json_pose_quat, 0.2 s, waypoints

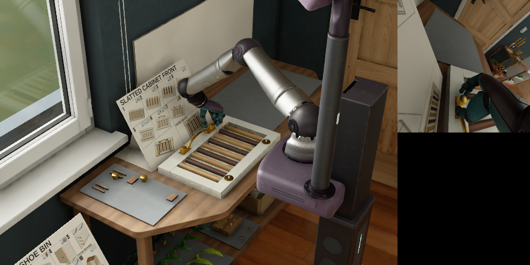R 595 -283 56, 0 -1 -100, -45 -89 1, 31, tips 16 24 124, 24 69 126, 6 70 125, -10 42 59, -22 40 54. Base. Camera -539 1453 1382, 47 -69 -55, -83 -56 -1
{"arm": {"position": [0.595, -0.283, 0.056], "rotation": [0.004, 0.973, -0.231, 0.000], "gripper": 0.031, "thumb": [0.016, 0.024, 0.124], "index": [0.024, 0.069, 0.126], "middle": [0.006, 0.070, 0.125], "ring": [-0.010, 0.042, 0.059], "little": [-0.022, 0.040, 0.054]}, "base": [0.000, 0.000, 0.000]}

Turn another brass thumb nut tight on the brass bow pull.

{"arm": {"position": [0.594, -0.282, 0.057], "rotation": [0.002, 0.997, 0.075, 0.000], "gripper": 0.029, "thumb": [0.016, 0.025, 0.124], "middle": [0.006, 0.069, 0.126], "ring": [-0.010, 0.041, 0.065], "little": [-0.021, 0.039, 0.057]}}
